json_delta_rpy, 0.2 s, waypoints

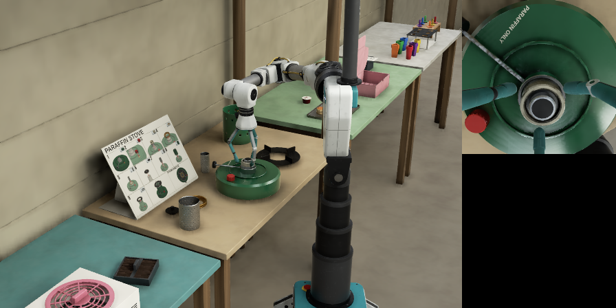R 356 -200 120, -1 0 -100, -100 0 1, 66, tips 0 -38 199, 35 21 200, -35 21 199. Base. Camera 224 2325 1288, 7 -91 -41, -100 -7 -1

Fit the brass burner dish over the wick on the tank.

{"arm": {"position": {"x": -0.1, "y": -0.2, "z": 6.4}, "thumb": {"thumb_x": 0.0, "thumb_y": -0.8, "thumb_z": 0.0}, "index": {"index_x": 0.0, "index_y": -0.6, "index_z": 0.0}, "middle": {"middle_x": 0.3, "middle_y": -0.6, "middle_z": 0.1}}, "base": {"forward": 0.0, "left": -0.1, "turn_left": 0.0}}
